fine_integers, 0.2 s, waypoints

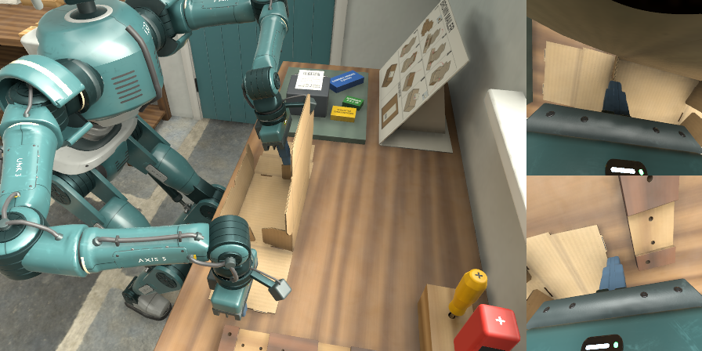R 508 -367 764, 0 1 -100, 9 -100 -1, 0. L 484 -1 822, 26 4 -97, 13 -99 0, 0. Base. Camera 688 -669 1430, -27 67 -69, 94 34 -4
50849,-36653,76428,-31329,-1465,-45,0,48448,-70,82175,-30882,-2023,-4107,0,0,0,0

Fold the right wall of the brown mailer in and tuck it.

50783,-35626,79253,-29984,-1439,-190,20,48481,-47,80996,-30930,-1960,-3589,0,4,-35,0
